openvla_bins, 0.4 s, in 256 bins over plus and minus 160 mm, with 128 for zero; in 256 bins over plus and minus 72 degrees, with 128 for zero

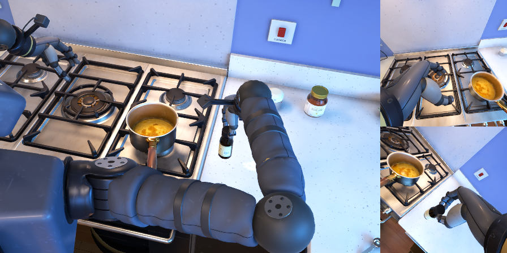R 104 6 1052, -4 72 69, -6 -70 72, 22, tips 15 27 124, 24 66 126, 6 62 125, -10 42 56, -22 41 51. L -333 -159 1116, 49 66 58, -1 66 -75, 68, tips 15 -6 124, 23 -88 126, 6 -89 125, -10 -41 66, -21 -39 59. Camera 952, 4 -72 -69

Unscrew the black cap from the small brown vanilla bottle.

64 93 135 128 130 129 17 128 128 128 128 128 128 128 128 128 128 128 128 128 128 128 135 144 147 127 150 111 179 128 128 128 128 128 128 128 128 128 128 128 128 128 128 128
